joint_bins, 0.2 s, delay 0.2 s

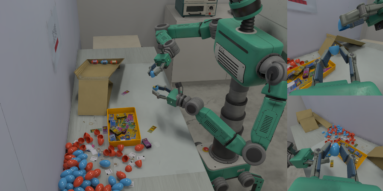R joints 70 45 102 132 20 47 81, 500 -51 285, 69 67 -28, 59 -74 -32, 26. L joints 17 21 139 120 23 24 18, 492 -3 213, 65 -76 6, -75 -62 21, 27. Torso joints 298. Base. Camera 898 1169 995, -23 -80 -55, -96 26 2

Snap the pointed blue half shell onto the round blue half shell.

119 119 130 120 115 125 134 0 128 129 129 129 129 128 130 41 127 128 128 128
